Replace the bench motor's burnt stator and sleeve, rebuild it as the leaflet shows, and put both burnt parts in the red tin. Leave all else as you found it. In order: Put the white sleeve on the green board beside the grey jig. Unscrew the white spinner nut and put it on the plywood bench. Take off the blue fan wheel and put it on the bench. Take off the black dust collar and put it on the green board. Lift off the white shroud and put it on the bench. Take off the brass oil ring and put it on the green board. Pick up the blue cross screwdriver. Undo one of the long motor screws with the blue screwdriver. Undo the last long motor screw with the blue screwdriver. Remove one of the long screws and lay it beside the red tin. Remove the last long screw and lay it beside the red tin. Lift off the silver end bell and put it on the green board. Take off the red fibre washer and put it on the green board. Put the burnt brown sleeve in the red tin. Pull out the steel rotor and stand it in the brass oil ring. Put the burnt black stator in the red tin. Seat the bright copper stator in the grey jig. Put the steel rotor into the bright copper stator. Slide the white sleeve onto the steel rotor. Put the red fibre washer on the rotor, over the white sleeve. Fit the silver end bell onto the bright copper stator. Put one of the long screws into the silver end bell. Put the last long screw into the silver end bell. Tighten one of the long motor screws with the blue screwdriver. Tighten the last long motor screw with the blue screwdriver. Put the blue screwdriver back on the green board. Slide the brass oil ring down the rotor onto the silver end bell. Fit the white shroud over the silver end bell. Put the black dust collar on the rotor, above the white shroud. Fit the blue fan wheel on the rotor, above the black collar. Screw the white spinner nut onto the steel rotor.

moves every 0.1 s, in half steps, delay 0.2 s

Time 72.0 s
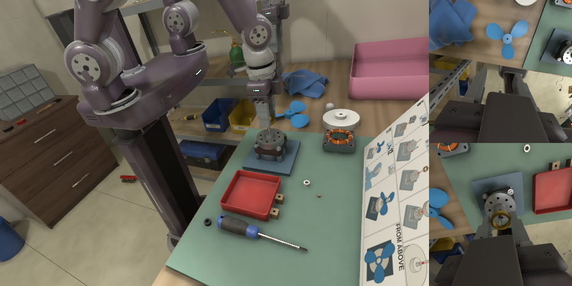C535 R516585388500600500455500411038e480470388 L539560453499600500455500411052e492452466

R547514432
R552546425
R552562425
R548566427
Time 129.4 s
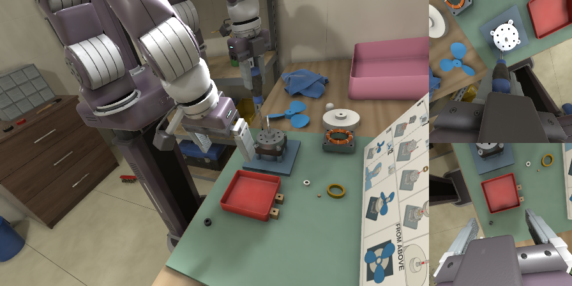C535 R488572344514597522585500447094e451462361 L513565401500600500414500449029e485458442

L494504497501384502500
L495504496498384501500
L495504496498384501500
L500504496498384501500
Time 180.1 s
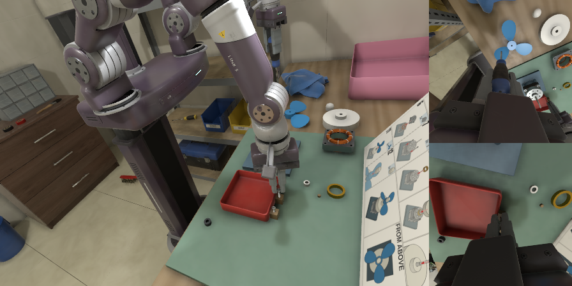C535 R512610348500600500600500492008e485490360 L537562452500600500542500409029e490454466

hold
R497506499
R497514499
R498514501
R498510501
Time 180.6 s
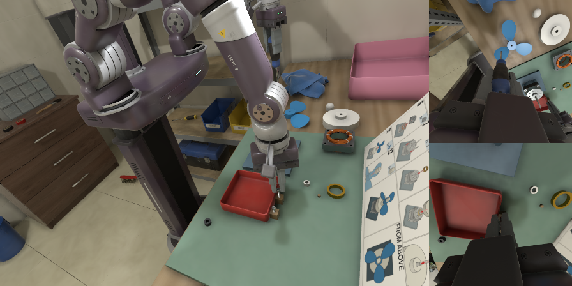C535 R512611348500600500600500492008e485490360 L537562452500600500542500409029e490454466

hold
hold
hold
R498504501500502500511
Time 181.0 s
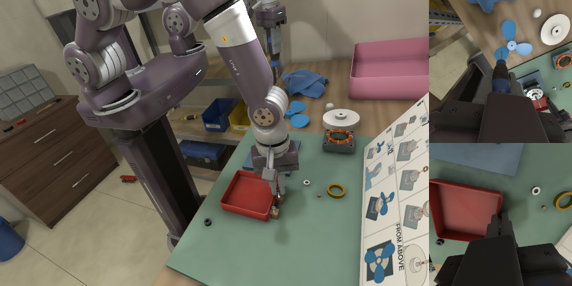C535 R512613348500600500600500492008e486492360 L536562452500600500542500409029e490454466

hold
R497506502500500500500
hold
R497500502
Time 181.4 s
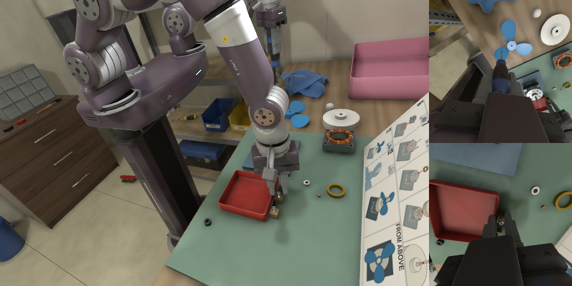C535 R512613348499600500600501491019e486492360 L537562452500600500542500409029e490454465

R497482502
R498456504500504500525
R500434521499530498500
R501426543502558499500
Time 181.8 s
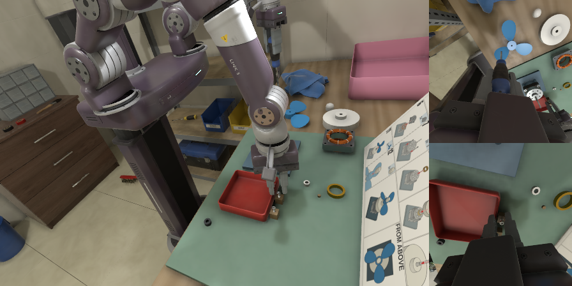C535 R512612348499600500600501492019e485491360 L537562452500600500542500409029e490454466

R504428560502578499500
R507434565501588502500
R506436568501594502500
R506436568503594501500
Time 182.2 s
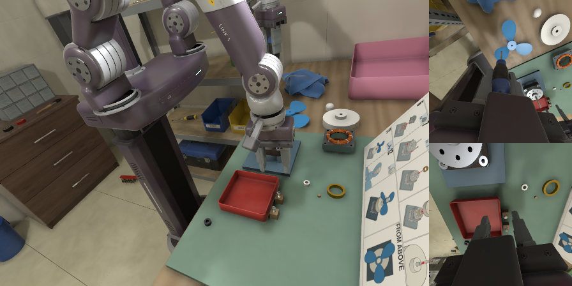C535 R513597355501600500591499458044e481479367 L536562452500600500542500409029e490454466

R504436569503592501500
R504440569503594501500
R504456569503594501500
R506474568503594501500
